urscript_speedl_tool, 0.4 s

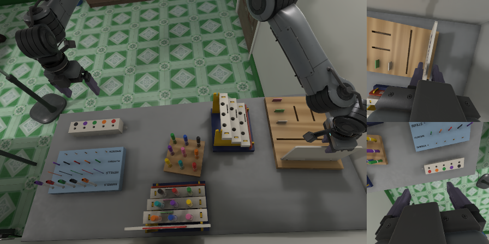R -408 510 411, 0 100 0, -100 0 -3, 94. L 431 650 231, 24 97 -1, -4 0 -100, 26. Base. Camera 838, -9 88 47, 100 10 0

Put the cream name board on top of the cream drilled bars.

speedl(in_tool([0.000, 0.000, 0.000, 0.00, 0.00, 0.00]), a=5) # right
rq_move(0) # right
speedl(in_tool([0.001, 0.000, 0.053, -0.02, 0.00, 0.01]), a=5) # left
rq_move(255) # left
set_base([0.000, 0.000, 0.000])
